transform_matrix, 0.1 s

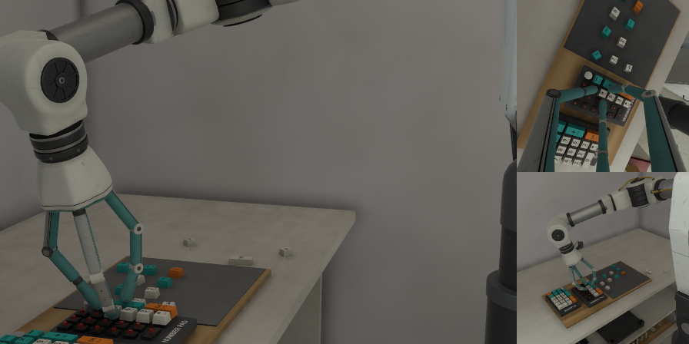R 499 6 51, -13 -29 -95, -99 14 10, 24, tips 0 -19 200, 16 9 199, -16 9 199. Base. Camera 138 891 399, 20 -96 -20, -98 -20 1
matrix: -0.100 -0.986 -0.133 0.499 -0.948 0.135 -0.287 0.006 0.301 0.097 -0.949 0.051; gripper: 0.024; thumb: 0.000 -0.019 0.200; index: 0.016 0.009 0.199; middle: -0.016 0.009 0.199
base: 0.000 0.000 0.000

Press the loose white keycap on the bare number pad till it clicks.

matrix: -0.113 -0.990 -0.085 0.499 -0.975 0.127 -0.185 0.006 0.194 0.062 -0.979 0.059; gripper: 0.016; thumb: 0.000 -0.013 0.200; index: 0.012 0.007 0.199; middle: -0.012 0.007 0.199
